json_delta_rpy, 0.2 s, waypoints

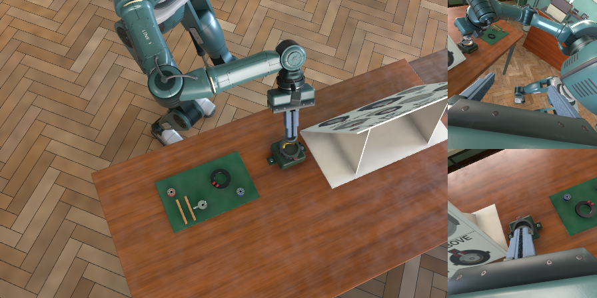R 595 -229 969, 45 -37 -82, -62 -78 1, 4. L 383 97 1143, -25 -80 -54, -97 18 18, 110. Base. Camera 716 -760 1918, -22 36 -91, 79 61 5

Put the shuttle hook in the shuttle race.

{"right": {"position": {"x": 1.2, "y": -1.6, "z": 0.0}, "rotation": {"roll": 0.2, "pitch": -0.3, "yaw": 0.4}, "grip": 0.00}, "left": {"position": {"x": 0.1, "y": 0.1, "z": 0.0}}, "base": {"forward": -0.3, "left": 0.1, "turn_left": 0.0}}
